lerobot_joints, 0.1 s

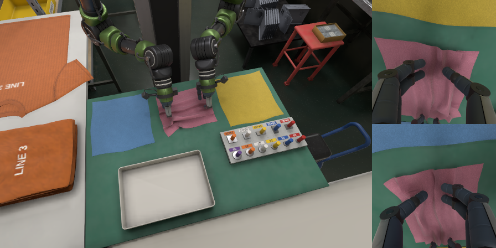R joints -38 -22 127 -24 -74 -141, 337 -78 39, -1 0 -100, -100 1 1, 23, tips 0 -20 145, 12 21 146, -12 20 146. L joints -37 -23 128 -24 -74 -141, 332 84 39, -1 0 -100, 100 3 -1, 30, tips 0 24 145, 12 -24 147, -12 -23 147. Torso joints 630. Base. Camera 758 -100 707, -45 11 -89, 23 97 0
{"right_j1.pos": -37.5, "right_j2.pos": -21.7, "right_j3.pos": 126.8, "right_j4.pos": -24.3, "right_j5.pos": -73.7, "right_j6.pos": -141.5, "right_grip.pos": 18, "right_thumb_x.pos": 0.0, "right_thumb_y.pos": -19.9, "right_thumb_z.pos": 144.6, "right_index_x.pos": 11.5, "right_index_y.pos": 20.8, "right_index_z.pos": 145.9, "right_middle_x.pos": -11.5, "right_middle_y.pos": 20.2, "right_middle_z.pos": 146.1, "left_j1.pos": -37.1, "left_j2.pos": -22.9, "left_j3.pos": 127.6, "left_j4.pos": -24.4, "left_j5.pos": -73.6, "left_j6.pos": -141.1, "left_grip.pos": 24, "left_thumb_x.pos": 0.0, "left_thumb_y.pos": 24.1, "left_thumb_z.pos": 145.2, "left_index_x.pos": 11.5, "left_index_y.pos": -23.5, "left_index_z.pos": 146.5, "left_middle_x.pos": -11.5, "left_middle_y.pos": -23.3, "left_middle_z.pos": 146.6, "t1.pos": 630.5, "forward.pos": 0.0, "left.pos": 0.0, "turn_left.pos": 0.0}

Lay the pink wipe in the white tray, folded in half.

{"right_j1.pos": -37.6, "right_j2.pos": -22.0, "right_j3.pos": 125.7, "right_j4.pos": -24.6, "right_j5.pos": -71.9, "right_j6.pos": -141.2, "right_grip.pos": 21, "right_thumb_x.pos": 0.0, "right_thumb_y.pos": -22.6, "right_thumb_z.pos": 145.3, "right_index_x.pos": 11.5, "right_index_y.pos": 21.7, "right_index_z.pos": 146.8, "right_middle_x.pos": -11.5, "right_middle_y.pos": 22.0, "right_middle_z.pos": 147.0, "left_j1.pos": -37.2, "left_j2.pos": -22.8, "left_j3.pos": 126.3, "left_j4.pos": -24.7, "left_j5.pos": -72.7, "left_j6.pos": -140.2, "left_grip.pos": 25, "left_thumb_x.pos": 0.0, "left_thumb_y.pos": 25.2, "left_thumb_z.pos": 145.5, "left_index_x.pos": 11.5, "left_index_y.pos": -24.3, "left_index_z.pos": 146.7, "left_middle_x.pos": -11.5, "left_middle_y.pos": -24.1, "left_middle_z.pos": 146.9, "t1.pos": 630.5, "forward.pos": 0.1, "left.pos": -0.1, "turn_left.pos": 0.0}
